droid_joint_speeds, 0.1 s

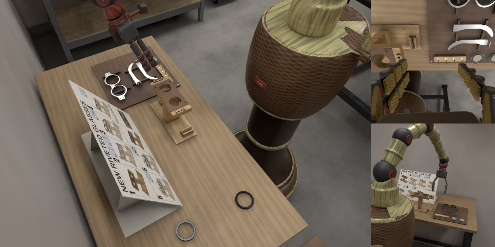R joints 25 36 23 78 -7 61 -18, 544 -267 196, -33 3 -94, -3 -100 -2, 92. Torso joints 415. Base. Camera 860 465 858, -34 -49 -80, -83 56 1

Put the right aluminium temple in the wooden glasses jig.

[0.01, 0.63, -0.14, -0.55, -0.10, 0.40, 0.08, 0.61, 0.000, 0.000, 0.000, 0.00]
